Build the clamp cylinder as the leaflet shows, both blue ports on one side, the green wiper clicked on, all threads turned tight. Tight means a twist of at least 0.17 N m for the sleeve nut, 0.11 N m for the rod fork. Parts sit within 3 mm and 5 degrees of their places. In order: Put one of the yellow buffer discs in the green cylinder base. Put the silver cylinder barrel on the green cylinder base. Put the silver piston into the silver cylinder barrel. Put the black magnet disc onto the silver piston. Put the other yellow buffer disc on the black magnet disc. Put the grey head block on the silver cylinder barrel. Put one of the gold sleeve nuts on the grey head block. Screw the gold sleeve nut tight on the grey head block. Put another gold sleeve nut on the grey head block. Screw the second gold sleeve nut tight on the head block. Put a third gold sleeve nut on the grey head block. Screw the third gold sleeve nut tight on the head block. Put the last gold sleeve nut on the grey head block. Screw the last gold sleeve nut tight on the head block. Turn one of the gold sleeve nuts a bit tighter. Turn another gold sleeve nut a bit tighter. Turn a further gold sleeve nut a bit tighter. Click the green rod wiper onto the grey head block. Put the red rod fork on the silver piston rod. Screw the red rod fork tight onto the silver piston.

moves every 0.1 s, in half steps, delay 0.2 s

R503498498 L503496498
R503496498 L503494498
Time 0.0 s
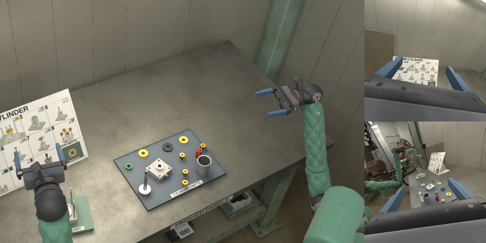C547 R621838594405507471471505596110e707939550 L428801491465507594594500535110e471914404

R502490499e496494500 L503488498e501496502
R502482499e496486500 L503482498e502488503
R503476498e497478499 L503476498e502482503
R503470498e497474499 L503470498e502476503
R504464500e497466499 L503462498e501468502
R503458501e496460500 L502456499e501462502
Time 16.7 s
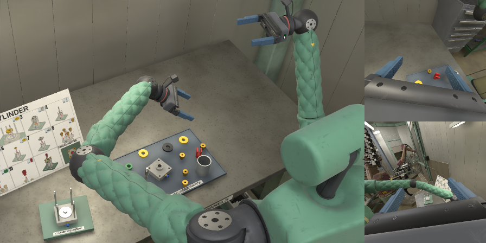C547 R582743579405507471471506596110e669844535 L555861605585552508509500400110e467807482

L499528497501500503460
L499556497501500506460
L498582499500500507460e545530520
L499600497499500509460e554534523
L501602498499500509475e559538519
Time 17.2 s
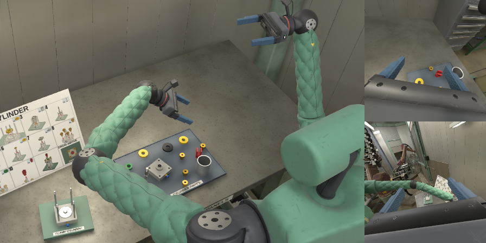C547 R582743579405507471471506596110e669844535 L554873605584554508509500400079e471811483

L499594497499500509500
L501578496
L498556496
L499536497501498503500
L499516497
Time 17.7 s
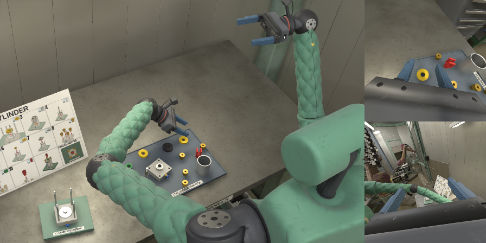C547 R582743579405507471471506596110e669844535 L555896605581559507509500400054e481820485

hold
hold
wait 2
L499506494
L498518492
L499528490
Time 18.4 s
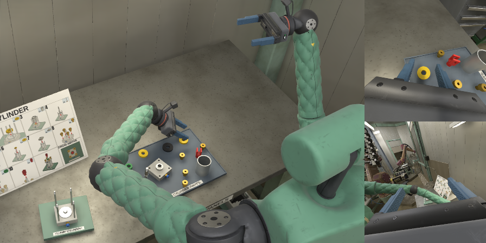C547 R582743579405507471471506596110e669844535 L555900605580560507509500400054e482821485

L500534493e541518515
L499532494e543516518
L499522497e540514516
L498512496e533510515
hold
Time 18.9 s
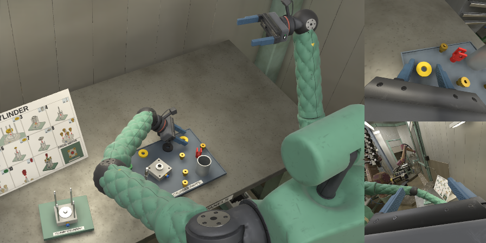C547 R582743579405507471471506596110e669844535 L555908604580559507509500400054e486825485

hold
L499496497502500501460
L499496497500500500460
L499496497500500500460
L499496497500500500461
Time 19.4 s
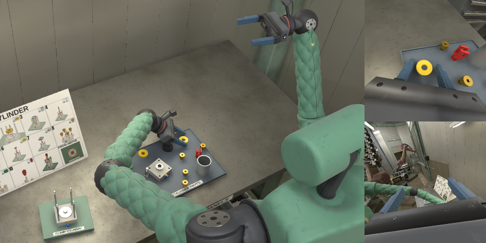C547 R582743579405507471471506596110e669844535 L554909604580559508509500400039e486825485

hold
hold
L496484495
L490472489500498500500
L470466473503492499500
L450466453501488498500
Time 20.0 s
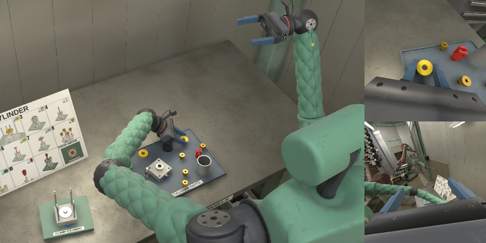C547 R582743579405507471471506596110e669844535 L554906603580560508510500401039e483824483

L430464435500484500500e415490432
L419462426500480500500e407482420
L414464423501478498500e410482415
L414466423499480497500
L416466424498480499500
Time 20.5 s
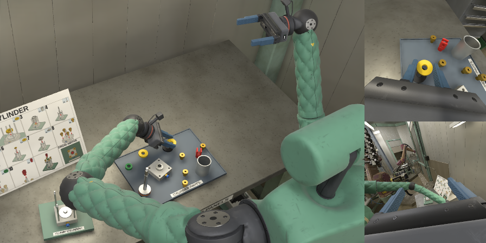C547 R582743579405507471471505596110e669844535 L536898587577560522526501403039e456819462

L418466425500480500500
L415464421500478500500e434470407
L416464421500478500500e442466410
L416464421500480500500e449466409
L416466421501480498500e455468408
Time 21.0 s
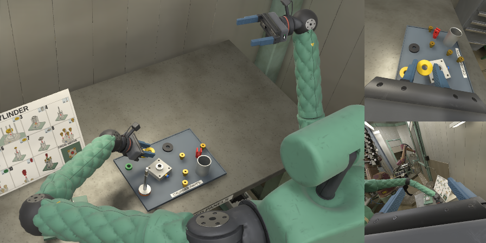C547 R582743579405507471471505596110e669844535 L513889566571560536545501411039e435809434

L421468424499480497500
L418466425498478499500
L416464424500478500500
L419464423500480500500
L419466423500480500500e479456412
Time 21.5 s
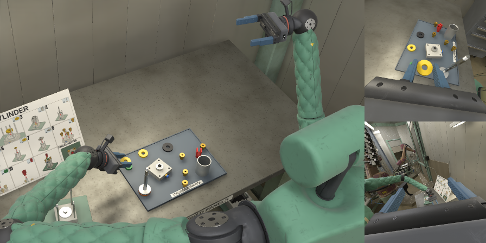C547 R582743579405507471471505596110e669844535 L490880546563559550562500422039e423798405

L417466422500478500500
L418466425500478500500
L414464423500478500500
L417464422500480500500
L419466423500480500500
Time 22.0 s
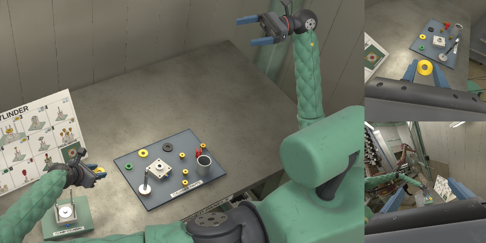C547 R582743578405507471471505596110e669844535 L467872525552559562577500436039e419783378

L419470423500480500500
L423478428500480500500
L436494441500482500500
L453514455500488500500
L473524475500494500500
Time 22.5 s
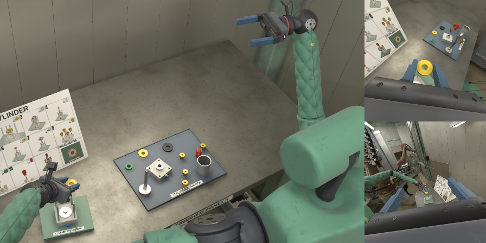C547 R582743578405507471471505596110e669844535 L446866506540559570587500451039e420770357

L490524489
L501514496
hold
hold
hold
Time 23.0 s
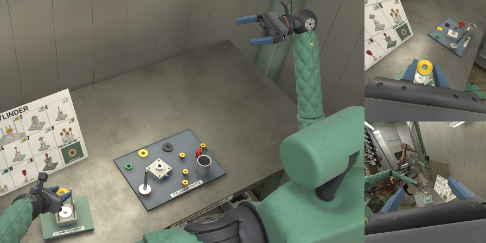C547 R582743579405507471471506596110e669844535 L442872502538559571588500453039e421770356

L503496499
hold
L504498501
L506496502
hold
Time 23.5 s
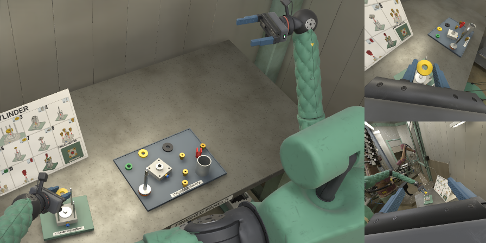C547 R582743579405507471471506596110e669844535 L442872502538559571588500453039e420770356

hold
hold
L504508498
L504522498502498501500
L504538498
L504552498e499534528
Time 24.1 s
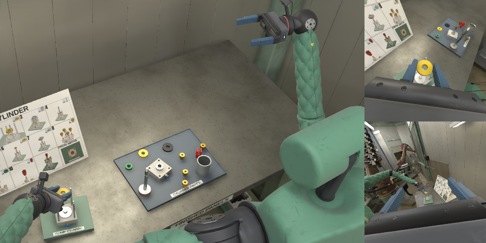C547 R582743578405507471471505596110e669844535 L442873503538559571588500453039e420772357

L506564499
L503568499499500502500
L504564498e508564520
L501554498e512566510
L502542497e511554509
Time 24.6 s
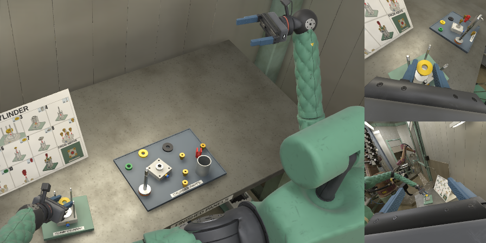C547 R582743579405507471471506596110e669844535 L443889503537559571588500453039e421782361

L501524498e508538510
L503516499e506530509
L503512499e505526510
Le505520508
L501498498
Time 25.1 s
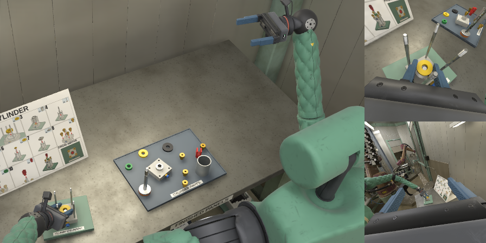C547 R582743579405507471471505596110e669844535 L443899503537560571589501453039e423790361

hold
hold
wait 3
L502496497
hold
L501496498
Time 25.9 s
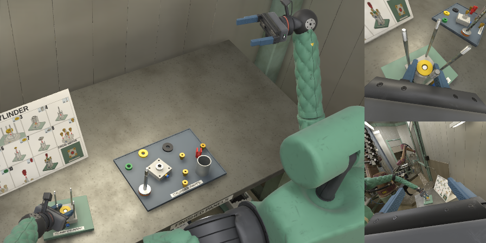C547 R582743579405507471471506596110e669844535 L443899502537560571589501454039e423791361

hold
hold
L501496498500500500510
L501496498500500500508
hold
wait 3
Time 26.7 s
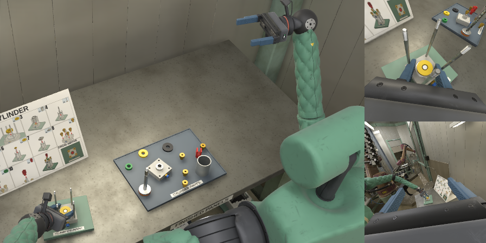C547 R582743579405507471471506596110e669844535 L443899502537560571589500454047e423791361

L500486493
L497472486
L491450477
L486428470
L484416463
L485412461502502501500
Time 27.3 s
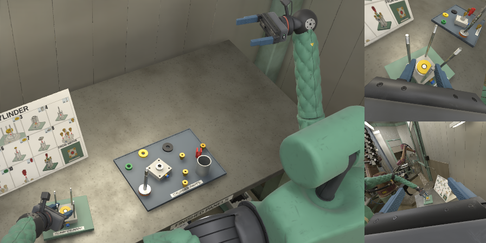C547 R582743579405507471471506596110e669844535 L440890498537560571589501454047e422782356

L496410466503510509500
L511414476505518522500
L534436496509528534500
L552458512509536544500
L561472523510540550500
